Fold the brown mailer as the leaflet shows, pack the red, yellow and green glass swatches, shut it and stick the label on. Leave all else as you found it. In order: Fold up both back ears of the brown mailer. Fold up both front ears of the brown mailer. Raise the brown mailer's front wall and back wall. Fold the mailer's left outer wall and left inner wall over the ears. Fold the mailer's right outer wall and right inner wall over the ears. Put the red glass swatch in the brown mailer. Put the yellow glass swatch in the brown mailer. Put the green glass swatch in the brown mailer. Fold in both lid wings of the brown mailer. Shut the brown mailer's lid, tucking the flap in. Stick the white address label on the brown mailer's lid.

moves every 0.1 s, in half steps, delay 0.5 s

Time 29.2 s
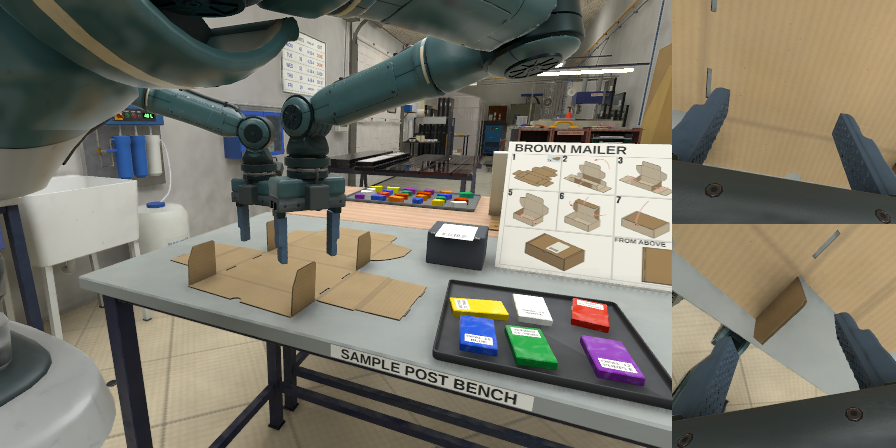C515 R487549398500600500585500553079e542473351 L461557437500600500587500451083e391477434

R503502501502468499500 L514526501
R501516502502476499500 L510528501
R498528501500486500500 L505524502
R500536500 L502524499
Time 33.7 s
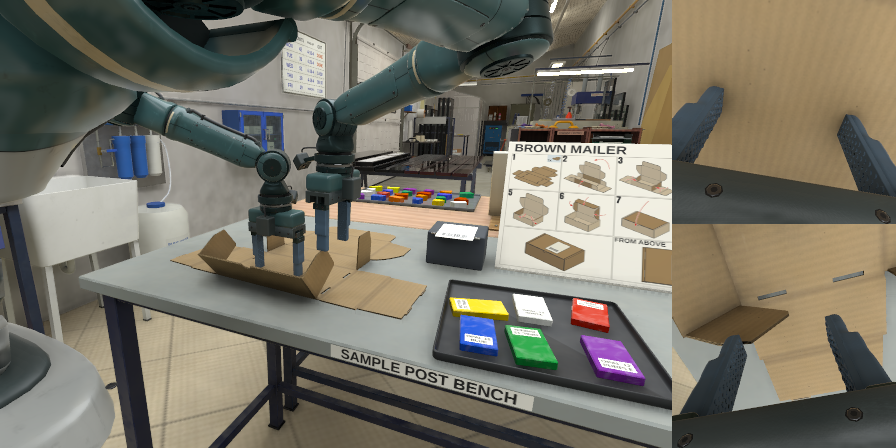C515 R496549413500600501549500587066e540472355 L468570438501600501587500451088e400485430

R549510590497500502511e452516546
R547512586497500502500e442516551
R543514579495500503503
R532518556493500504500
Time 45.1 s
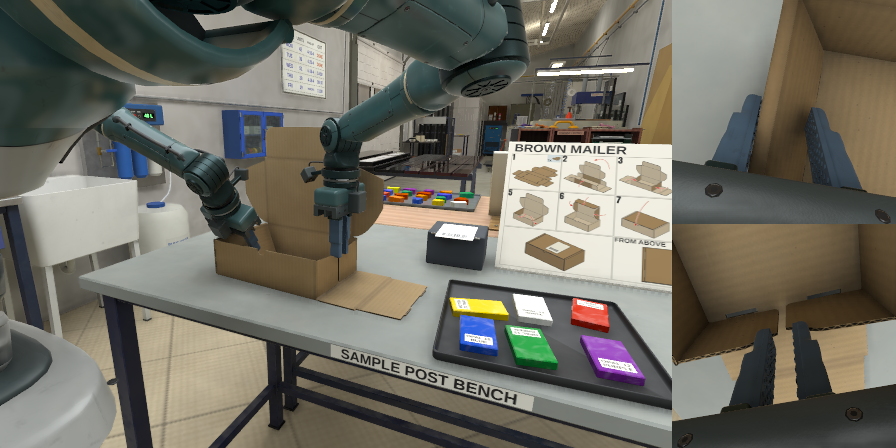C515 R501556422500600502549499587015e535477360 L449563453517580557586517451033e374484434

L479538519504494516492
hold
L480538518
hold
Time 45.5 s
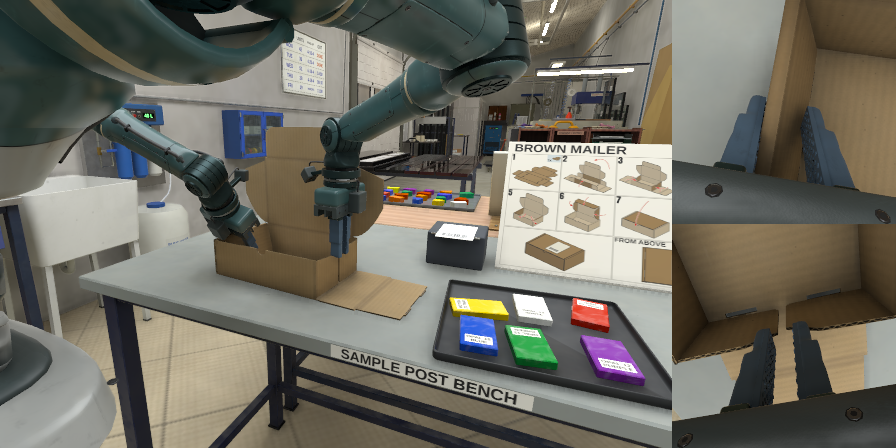C515 R501556422500600502549498587015e535477360 L449562454517579558585519450029e374484434

hold
L482536517
L484526516501496511506
L486514515
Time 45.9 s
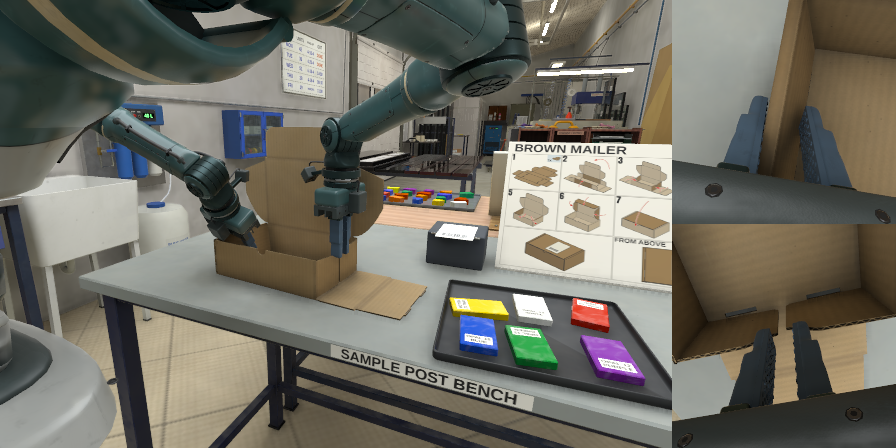C515 R501556422500600502549498587015e535477360 L448563454515579560584521451026e375484434

L486506515
L486500515e508488502
hold
L490500510501496506490
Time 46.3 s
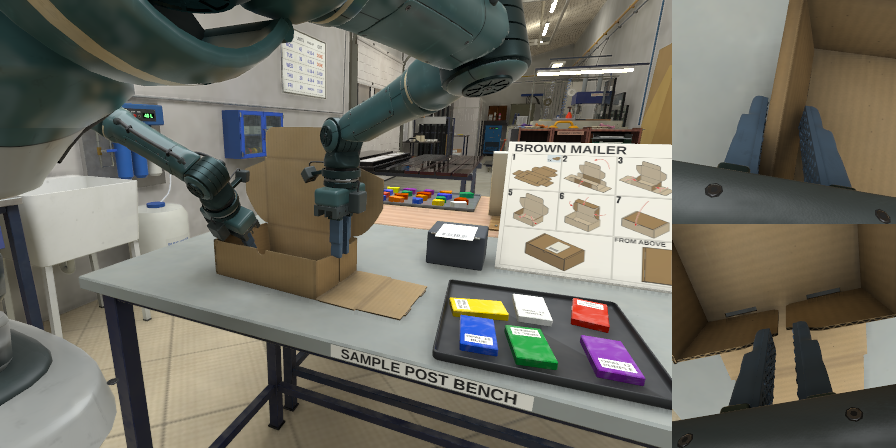C515 R501556422500600502549498587015e535477360 L448563454515579560584522451025e375484434

L490500510500498504490
L492502509500498504503
hold
hold
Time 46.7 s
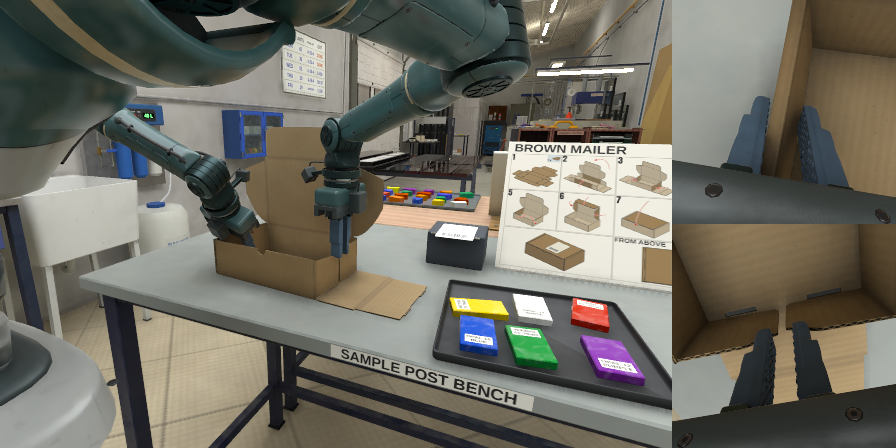C515 R501556422500600502549499587015e535477360 L448562455512579560584524451023e376483434

hold
R501502502500500500500 L501502502500500500500
hold
hold
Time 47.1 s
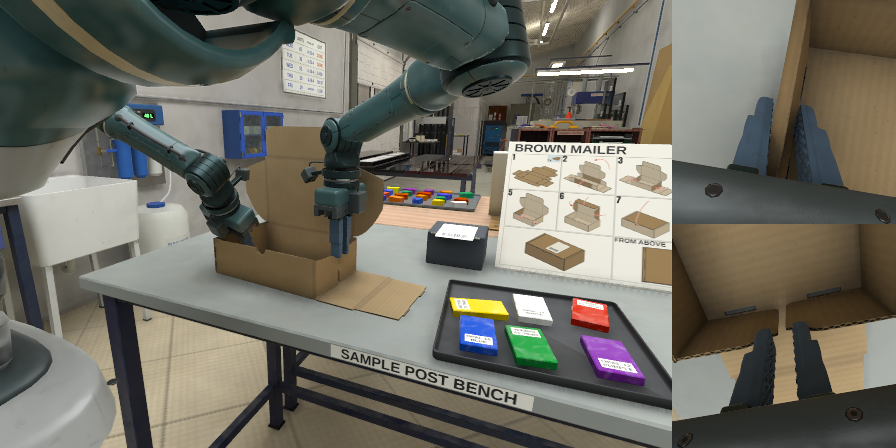C515 R501556422500600502549499587015e535477360 L447562455512579560584524452023e375483434

hold
hold
R500522496497502499500 L496502509501500502500
R497532495496504500500 L494504513502500503500
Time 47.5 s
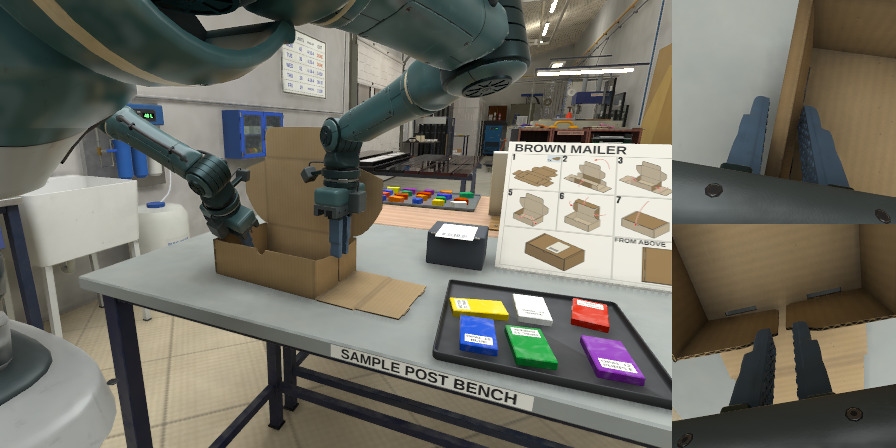C515 R501555422500600502549499587017e535477359 L447562455512579560584524451023e376483434

R499534494 L494510513
L492514509500498504500
L492520509
L492528509
L491528508
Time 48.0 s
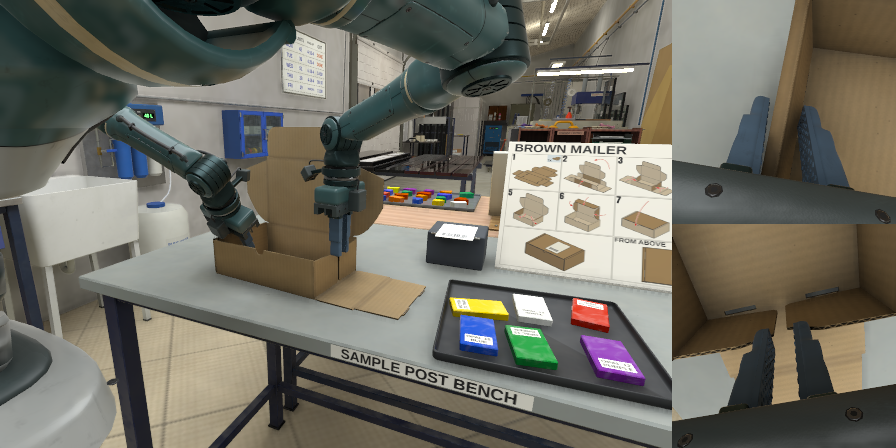C515 R501556423500600501549499587015e534477360 L447562456512579560584524451024e376483434

L491528508
L490526506500498504497
hold
hold
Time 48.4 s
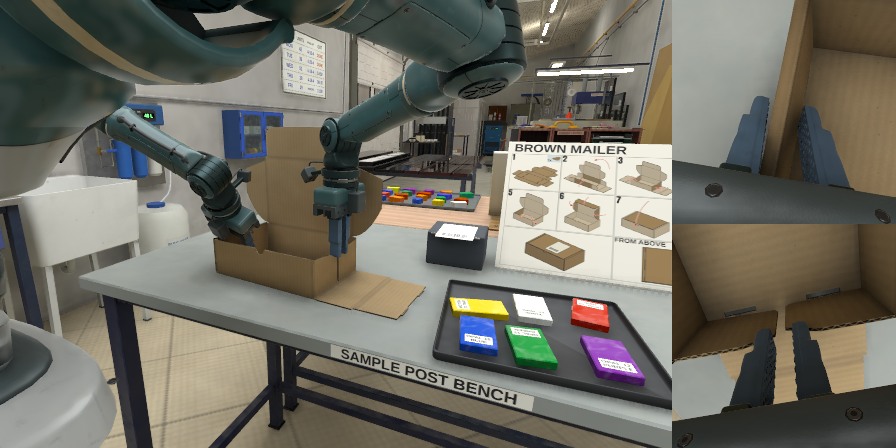C515 R500556423500600501550499587015e534478360 L447563456511579560584525451024e376484434

hold
hold
hold
hold
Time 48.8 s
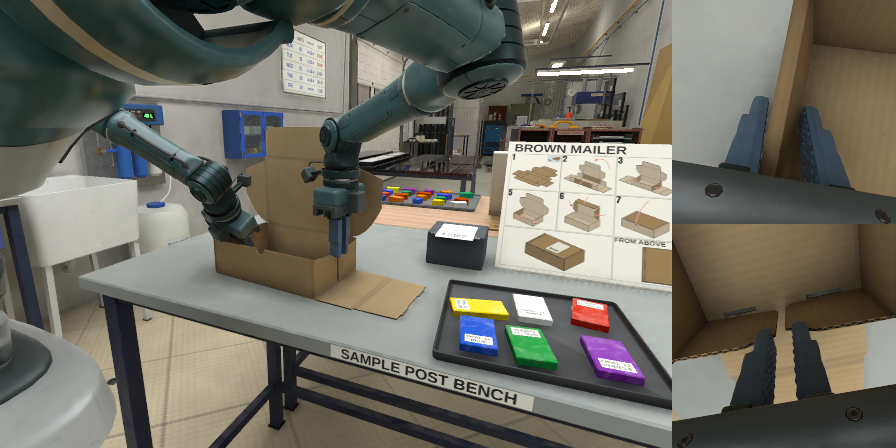C515 R500556423500600501550499587014e534478360 L447565457512579560584525451024e376485434

L491520505
L490526506
L490532506
L490538506
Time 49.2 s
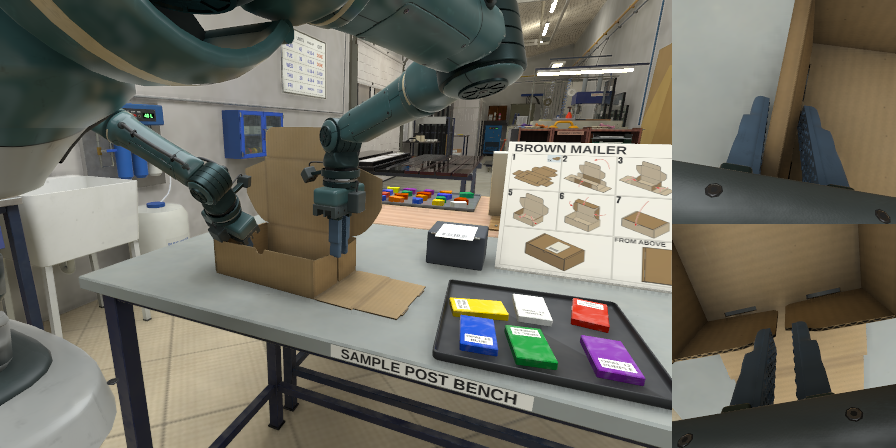C515 R500556423500600501550499587014e534478360 L447566457511579560584525451023e376485434

L490542506
L490546506
hold
hold
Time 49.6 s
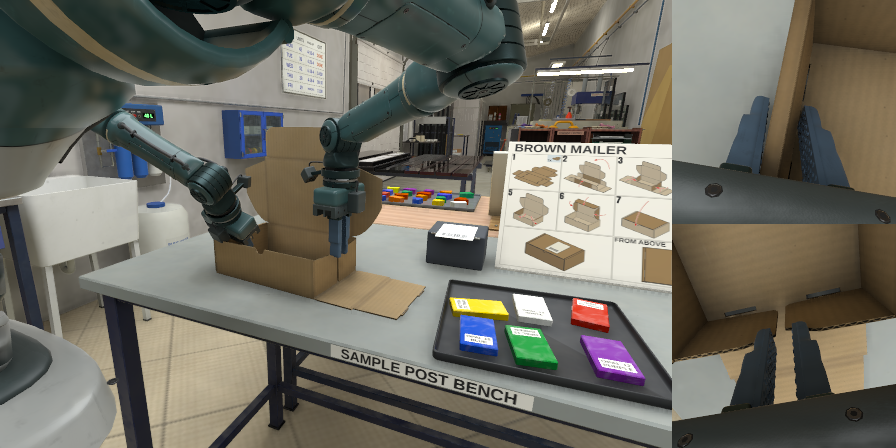C515 R500556423500600502550499587014e534478360 L447566457512579560584525451024e376485434

hold
R502506492496500500510 L494536506499500498492
R506484490496502500514 L498532504497500495490e499508498
R510474490496510500500 L501526502498500492500
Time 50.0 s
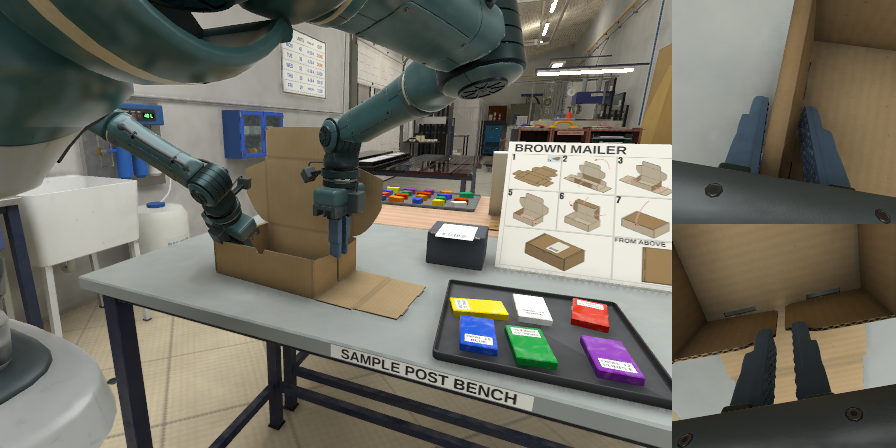C515 R500556423500600502550498587014e534478360 L447567457511579560584525451025e377486433

R517472493497518499500 L501522502501500493500
R526486492500526500500 L501520502502500496500
R531506489500534500495
R532516487500536500500
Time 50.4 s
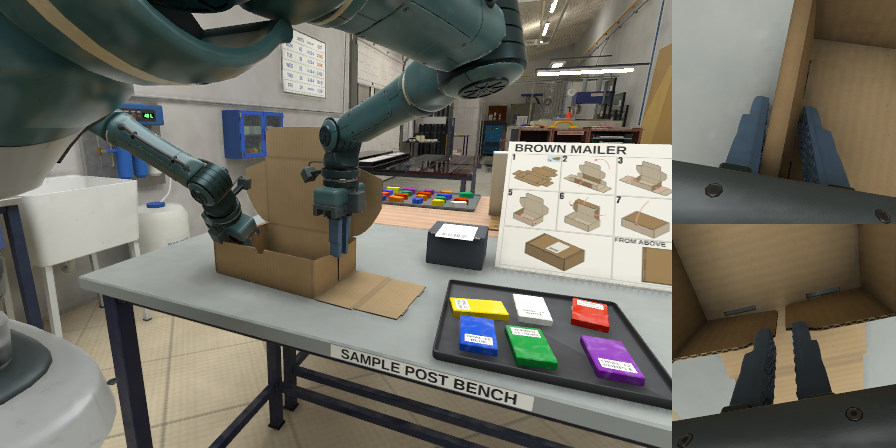C515 R501555422500600501550499586023e535477359 L447567456512581557584522451023e375485434

R530518488498536501493e513500483 L502520503505498502495
R530518488498536501500
R531516489499536498497
R530518488499534498500
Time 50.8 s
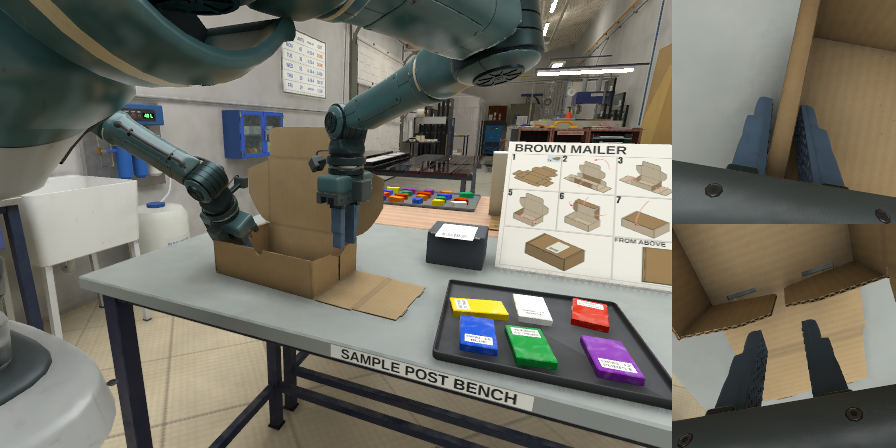C515 R505551419500600500563500578028e539475356 L447567456517582554585516450019e373485434

R530516488500534500500
R530516488500536500500
R532516487500536500495
R530518488500536500500
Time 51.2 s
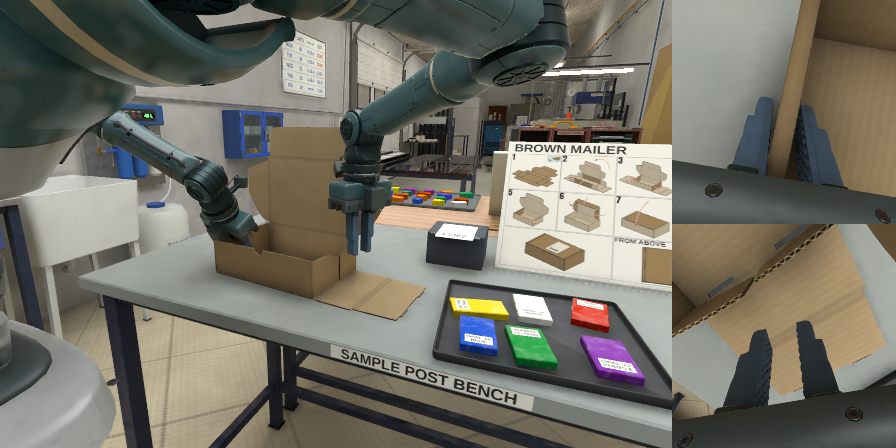C515 R511554416500600500582500557018e542475352 L447567456517582554585516450018e373485434

R530518488500536500500e507500489
R530516488499536498500
R530516488500536500496
R530518488498534501500
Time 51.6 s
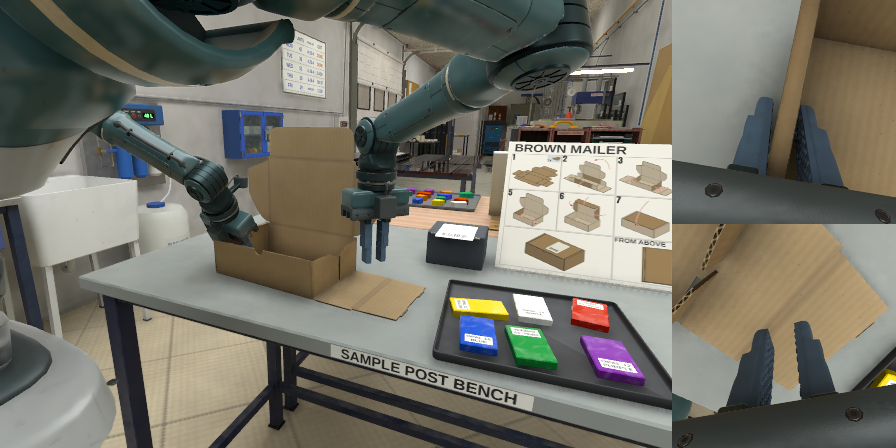C515 R517557413501600500594499533014e545477347 L447567456517582554585516450018e373485434

R533516488498534501500
R530516488500536500500
R530518488499536498500
R530516488499534498500
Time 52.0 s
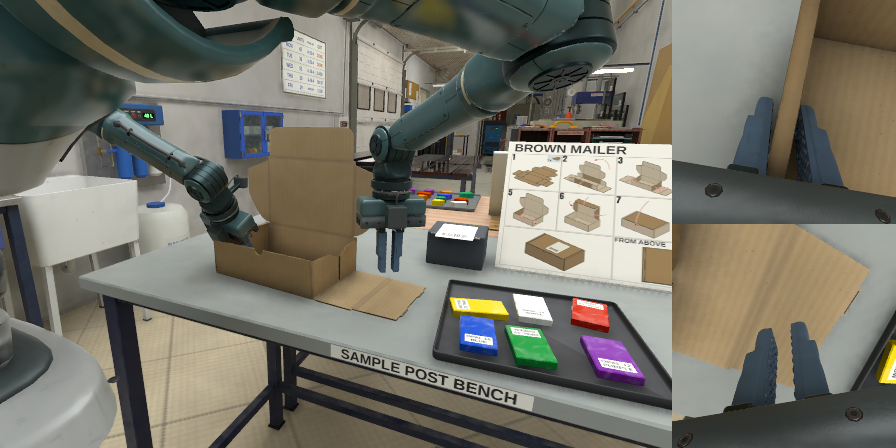C515 R524560409502600500600498506009e547477344 L447567456517582554585516450018e374485434

R528516489500534500492
R528518489500534500500
R525522491500530500500
R516528496500518500500
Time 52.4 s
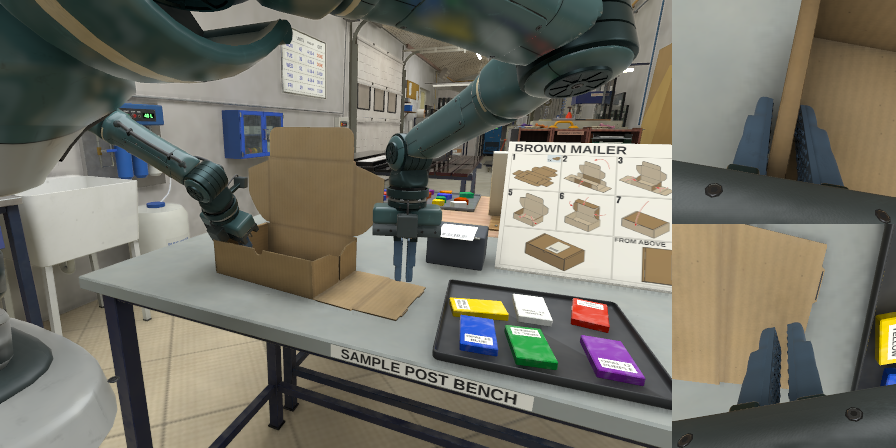C515 R530563406501600499598499479008e548479340 L447567456517582554585515450018e373485434

R506534499500508500500e496508509
R496530505e494508513
R489520509
R485514511
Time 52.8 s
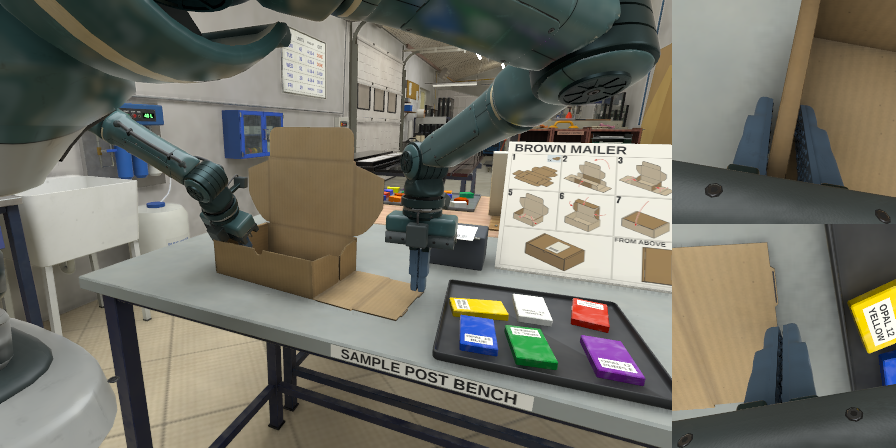C515 R536566403502600499589498455000e549481337 L447567456517582554585515450018e373485434

R482514513
hold
R484516512 L499522503
hold
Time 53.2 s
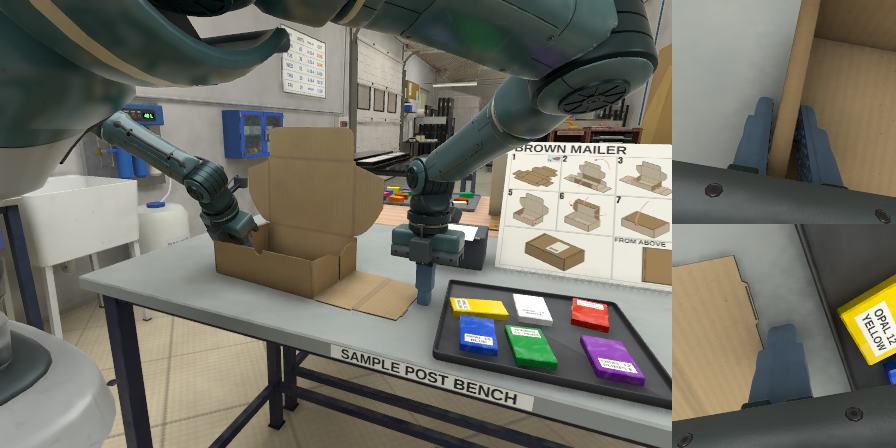C515 R537571402502600499586498449000e549482338 L447567456517582554585515450018e373485434

hold
hold
hold
hold
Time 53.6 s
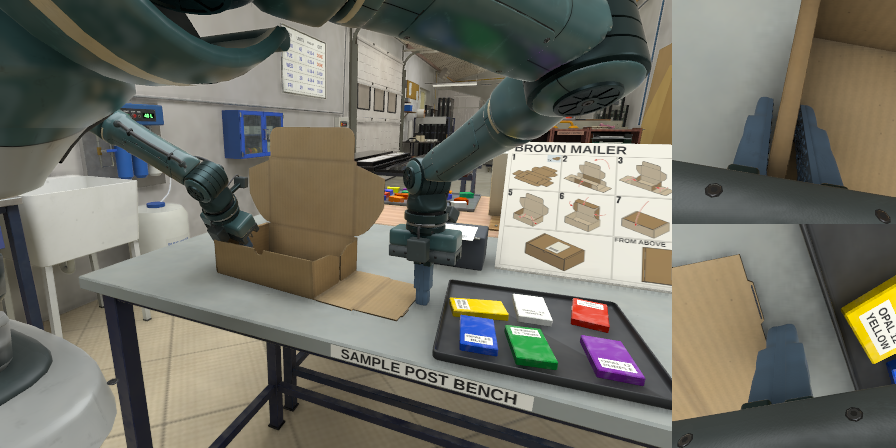C515 R537571403503600498586496449000e548483339 L448567456517582554585515450018e374485434

R491506508
R494498506
R499486503501500506500
R498476504505500509500
R496474505509500516500
R492472507513500523500
R487474510515498526500
